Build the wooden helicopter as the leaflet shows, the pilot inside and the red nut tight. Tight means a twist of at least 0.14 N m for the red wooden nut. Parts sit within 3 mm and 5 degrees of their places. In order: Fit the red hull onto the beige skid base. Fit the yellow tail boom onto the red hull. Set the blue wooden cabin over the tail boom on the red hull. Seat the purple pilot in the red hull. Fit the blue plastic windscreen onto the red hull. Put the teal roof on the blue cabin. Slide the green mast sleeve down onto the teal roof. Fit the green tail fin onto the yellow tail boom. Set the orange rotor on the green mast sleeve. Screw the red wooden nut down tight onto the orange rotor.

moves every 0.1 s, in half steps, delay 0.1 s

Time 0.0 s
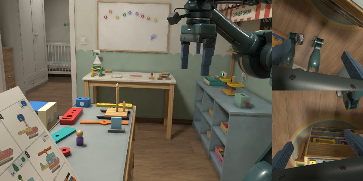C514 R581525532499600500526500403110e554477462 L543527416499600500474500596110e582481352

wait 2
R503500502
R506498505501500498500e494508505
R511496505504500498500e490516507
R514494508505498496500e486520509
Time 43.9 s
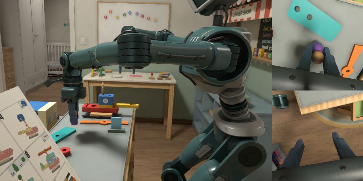C514 R489556564499600499400499505062e545509615 L444580453500600500505500600023e498513402

L487482604
L500482606
L513484605
L526484600502502501500
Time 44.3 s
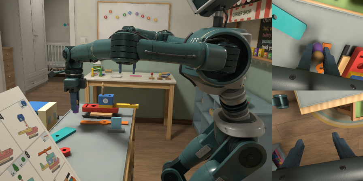C514 R489556564499600499400499505062e545510614 L442577476500600500505500600023e492512422

L537484599
L540490595
L538496591
L529508565
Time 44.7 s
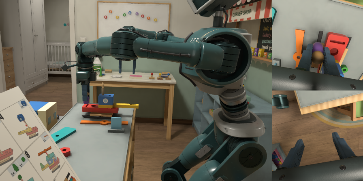C514 R489556564499600499400499505062e545510614 L449574498500600500506500600023e491511436

L518522540
L507520517
hold
hold
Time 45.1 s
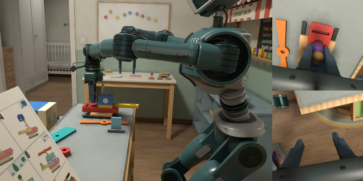C514 R489556564499600499400499505062e545510614 L453577508500600500506500600023e492513443

L500500500
L502504501
L503508500
L503510500498500499500
L503512500
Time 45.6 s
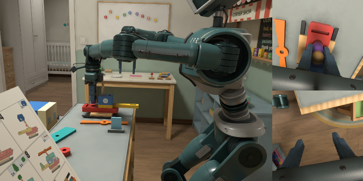C514 R489556564499600499400499505062e545510614 L453578508500600500506500600023e492514443

L502512501
L500512500
L500512500
L500512500
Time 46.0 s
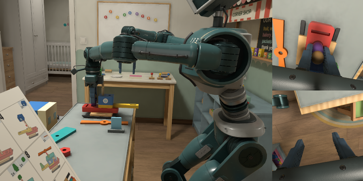C514 R489556564499600499400499505062e545510615 L454580508500600500506500600023e492515444

L500512500
L500512500
L500510500
L500510500
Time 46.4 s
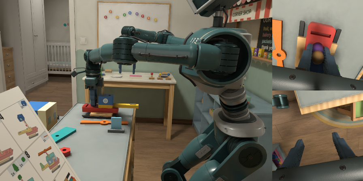C514 R489556564499600499400499505062e545510615 L454583508500600500506500600023e492517444

hold
hold
L500502500500500500512
hold
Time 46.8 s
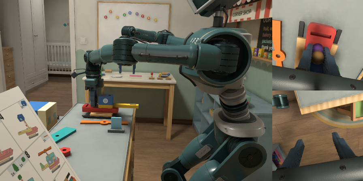C514 R490556564499600499400499505062e545510614 L454584508500600500506500600023e492517444

hold
hold
hold
L500484500
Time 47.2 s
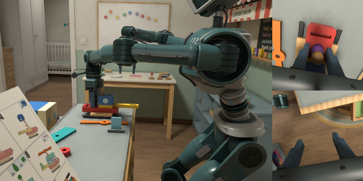C514 R489556564499600499400499505062e545510615 L454584508500600500506500600035e492517444

L500464500
L499444494500498500500
L498430489500496500539
L498428472500490500500e501452471
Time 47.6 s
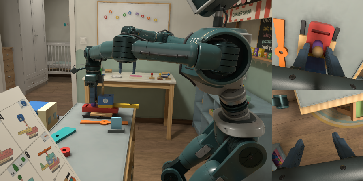C514 R489556564499600499400499505062e545510615 L454579508500600500505500600035e492514443

L497436453500484500500
L495456428500476500500
L494472409500468500500
R498502482 L494484399498464499500
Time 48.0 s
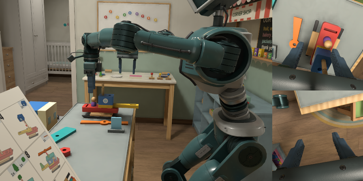C514 R489556564499600499400499505062e545510615 L453564498500600500493500600064e492505433

R498504459498500499500 L493490397498464499500
R495508432496500499500 L494492395501464498500
R494512409 L494492395500464500500
R494514395494500501500 L493494397498464499500
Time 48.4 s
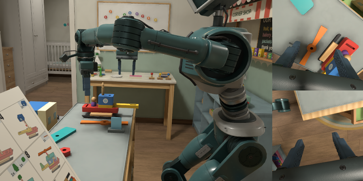C514 R489557556500600498400500505062e540510611 L451561475500600500467500594074e495503414

R494514392493500500500 L493494397498464499500
R492514391493500500500e439496441 L493492397498464499500e534494433
R494514389494500501500 L493492397500464500500e534494439
R494514389493500503500 L493492397500464500500e538496441
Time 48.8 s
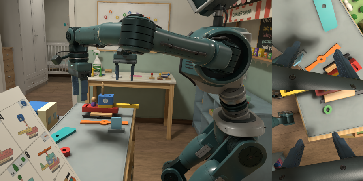C514 R487560533500600494400500505062e526510600 L450559453500600500442500582074e502502398

R494514389493500500500 L493492397500464500500
R494514389493500500500 L493492397498464499500
R494514389493500500500 L493494397498464499500
R492514391492500501500 L493492401500466500500
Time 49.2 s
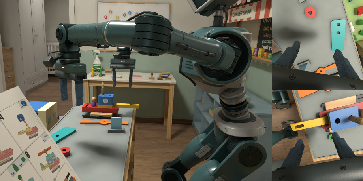C514 R486563509500599490400500505062e515510583 L448558430500600500422500563074e510503386

R492514388493500503500 L493492404500468500500
R494512389494500501500 L496494420498472499500
R492512391493500500500 L497496443497480500500
R492516395492500501500 L498498469499490502500
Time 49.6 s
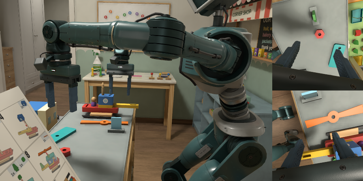C514 R484566484500599486400501505062e507513564 L447556410500600500409500543074e516504379

R494522399493500503500 L498498489500496500500
R495528425496500502500
R496534455
R496524482
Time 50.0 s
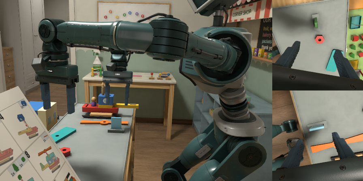C514 R483570464500598482400501505062e505516546 L447556406500600500408500538074e517504378

R499510494 L502500501
hold
hold
R502522501497500500500
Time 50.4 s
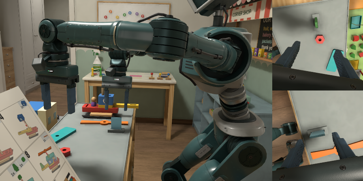C514 R483574461499598481400500505062e506518543 L447556406500600500408500538074e517504378

R504542501
R504552501
R503552500497498500500
R500544500
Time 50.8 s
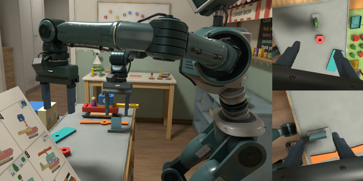C514 R484581461499598480400500506062e506522544 L447556406500600500408500538074e517504378

R499530502500500500500
R500516500
hold
hold
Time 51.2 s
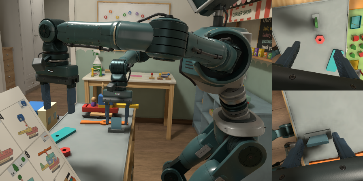C514 R484588461499598479400500505062e506526544 L447556406500600500408500538074e517504378

R500498500500500500460
R500498500500500500460
R500500500500500500460
R500500500500500500460
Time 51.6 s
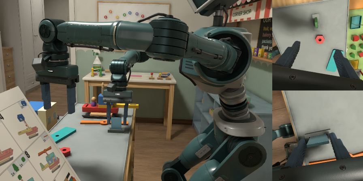C514 R484588461499598479400500505047e506526544 L447556406500600500408500538074e517504378

R500500500500500500460
R500500500500500500490
R500500500500500500490
R500500500500500500490
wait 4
R500482500
R499460502
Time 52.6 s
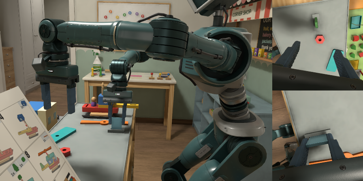C514 R484588461499598479400500505039e506526544 L447556406500600500408500538074e517504378

R496440505500504500500
R491430509500510500500
R482432522500522500500
R470438535500536500500
